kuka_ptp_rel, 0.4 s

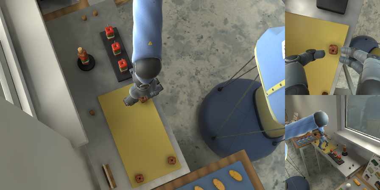R joints 109 22 -118 115 -65 7 -21, 659 -39 51, 1 0 -100, -93 -36 0, 40, tips 0 -32 159, 15 30 160, -15 30 160. Torso joints 623. Base. Camera 717 324 1342, -4 -28 -96, -99 15 0

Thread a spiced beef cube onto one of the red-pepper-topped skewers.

PTP_REL {A1 -2.21, A2 -0.40, A3 -1.05, A4 -0.43, A5 1.11, A6 -2.36, A7 -3.32}
